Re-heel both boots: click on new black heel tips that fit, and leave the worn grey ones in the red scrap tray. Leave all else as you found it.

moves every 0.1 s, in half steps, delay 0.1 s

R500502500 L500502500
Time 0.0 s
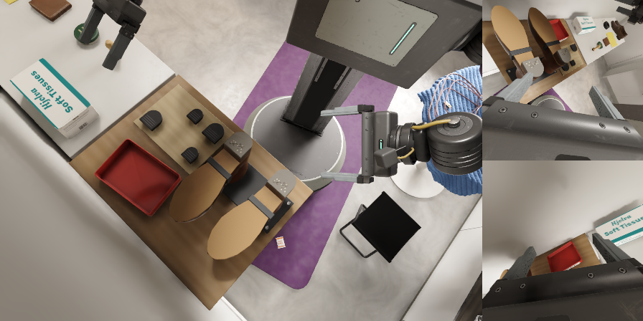C570 R434636355447553434438528573110e448592457 L551638310429566524495461592110e655617276

B500500494
B500500479
R499502502 B500500460
R498502506 L497502503 B500500450
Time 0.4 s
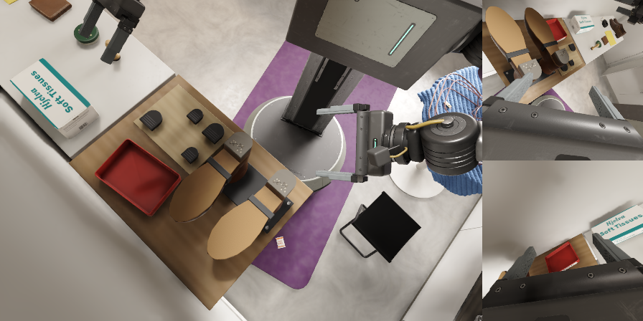C570 R432635365443553438442528577110e451591466 L546638313431566529500461592110e646617273

L496502505 B500500450
B500500461
B500500480
R504502495
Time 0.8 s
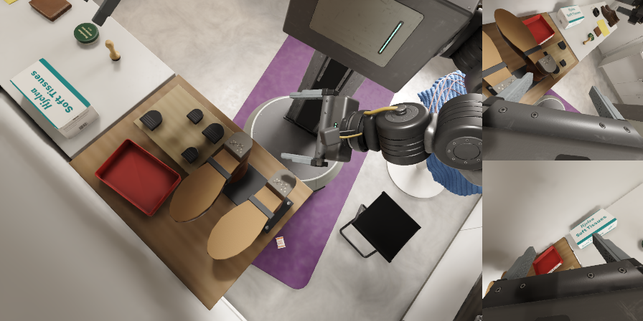C570 R427636386436553445452529583110e458592483 L533638320435567536511461591110e629617268

R503502493 L507502494
L503502497
hold
R499502504
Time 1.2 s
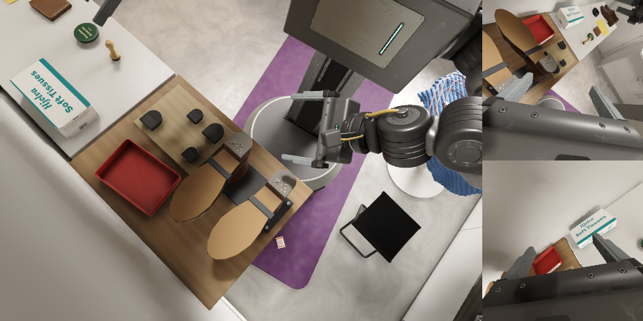C570 R427636384436554445452528583110e458591482 L535638319435566536511461591110e630617268

hold
hold
hold
hold
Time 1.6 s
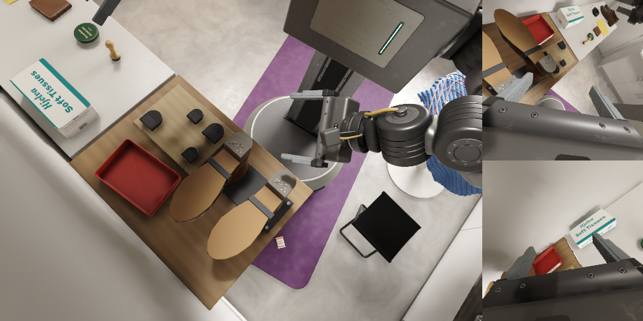C570 R427636384436553444452528583110e458592482 L534638319435566536511461591110e630617268

R499506502499500497500
R499510504497502497500
R500514506496502494500
R500520506497502490500
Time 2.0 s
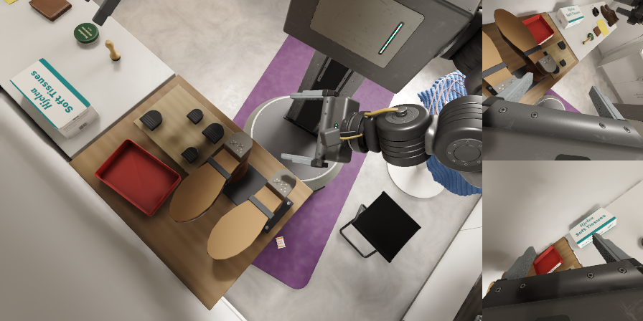C570 R427637385437554444453530583110e458593482 L534638319435566536511461591110e630617268

R500526506494502487500e500524511
R500530504493502484500
R504534501491502484500
R508540497492500482500
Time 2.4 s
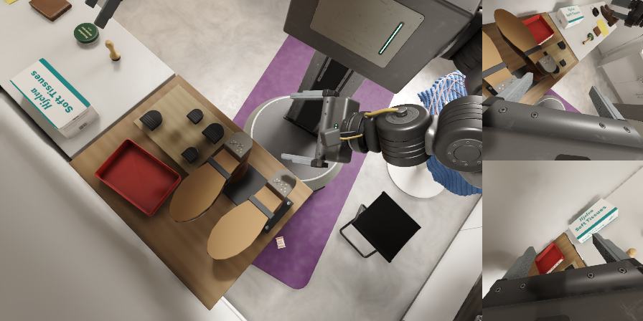C570 R427641386441557443457537582110e457600485 L534638319435566536511461591110e630617268

R513544488493498480500e487550501
R521546480492496477500e483556493
R527546470493492476500e479560487
R533544461493490476500e476560480
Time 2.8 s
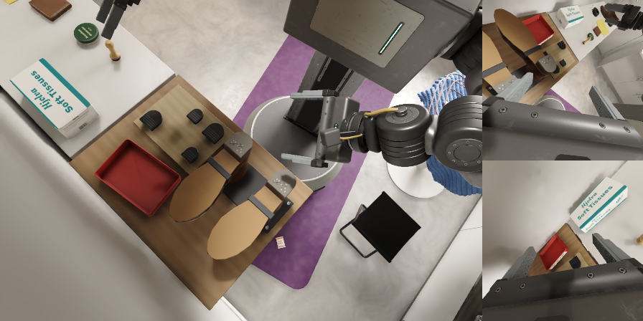C570 R431651382453562438462549578110e453613485 L534638319435566536511461591110e630617268

R539542451494486476500e471558465
R547538441494484476500
R554532435496480479500e468550444 Le501494503
R560526431497478481500e467540437
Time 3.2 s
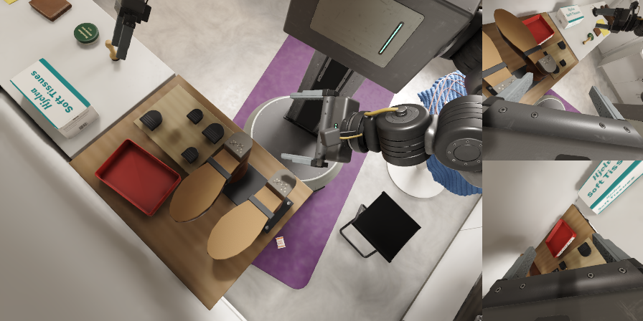C570 R440658371470566431463558572110e447625476 L534638319435567536511461591110e630617268

R565516429500474485500e467526427 Le499492502
R569512429503472488500e465514419
R569504430504472491500e469502415
R568500437507472494500e474486414 Le500494500
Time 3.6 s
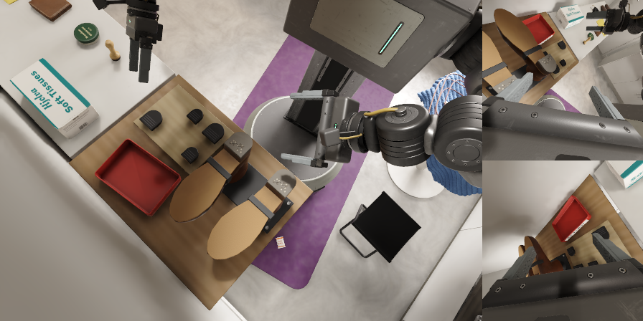C570 R453660356489569428455561565110e441629461 L534638319435567536511461591110e630617268

R565496444507474499500e479474418 Le500494500
R560492451509474504500e484462421
R557490458511476504500e489454420
R548490465512478507500e494446429
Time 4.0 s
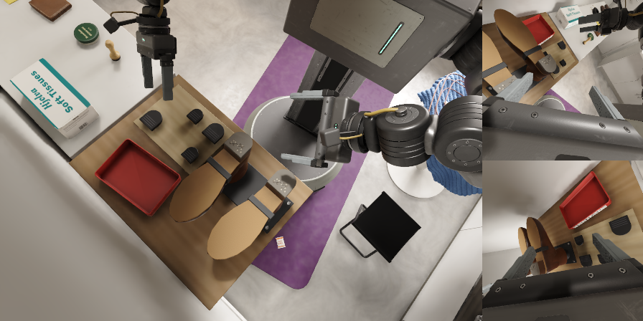C570 R464659347500573431445558561110e438625449 L534638319435567536511461591110e630617268

R539488472512482509500e499442437
R534488479511484511500e502442445
R527490487511486511500e508442454
R519490490512488513500e511438457
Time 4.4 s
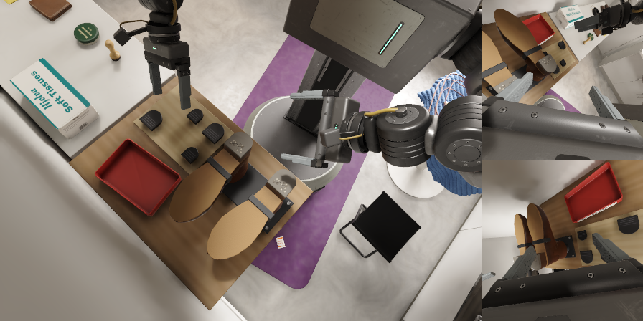C570 R473656341504579439433548557110e438612434 L534638319435567536511461591110e630617268

R512490492510492513500e511442466
R509492495509494510500e510452474
R505494498507496509500e510458480
R503494499506496507500
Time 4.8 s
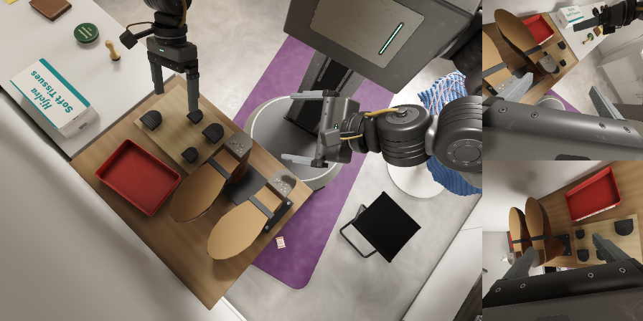C570 R475654340501582443428540556110e439605429 L534638319435566536511461591110e630617268

R503496499504498506500
hold
hold
hold
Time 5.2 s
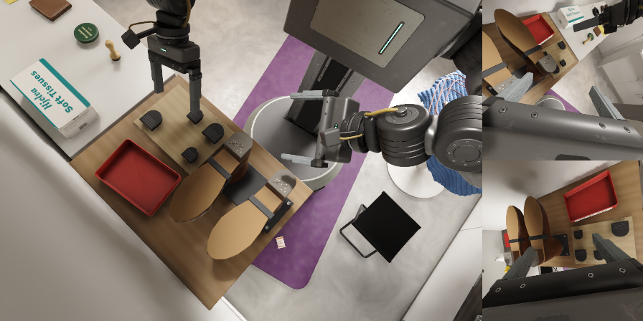C570 R475653340499584445426536557110e440601426 L534638319435566536511461591110e630617268

hold
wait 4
R515504495504500501500e512466485 L507500499
R531504487509502506492e524440456 L516496498
R555502475514502508500e542416422 L533492494
